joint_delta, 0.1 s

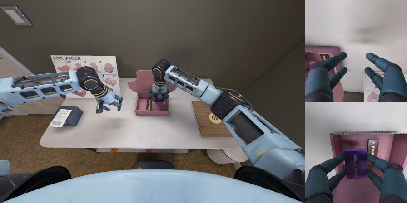R joints 64 14 -69 76 62 -96 -33, 511 -38 120, 0 -1 -100, 2 100 -1, 41, tips 18 -29 130, 19 28 131, -19 28 131, -19 -29 131. L joints 100 62 -111 121 86 -70 -32, 423 212 161, 8 -9 -99, 2 100 -9, 40, tips 18 28 131, 19 -28 131, -19 -28 131, -19 28 131. Torso joints 697. Base. Head 0 55. Camera 126 2 636, 57 0 -82, 0 -100 0

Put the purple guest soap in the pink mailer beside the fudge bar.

R501490499489496507499485t500503500i500492498m500493499r500509498 L500500500500500500500499t500499500i500500500m500500500r500499500 B500500500 E499500
